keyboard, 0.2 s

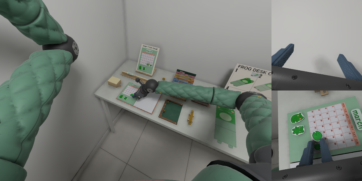R -11 723 608, -54 79 28, 46 1 89, 17. L -457 -251 240, -85 -32 42, 14 62 77, 110. Base. Head -12 47. Camera 748, 0 74 67, 100 0 0

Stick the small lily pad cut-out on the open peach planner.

R> z11
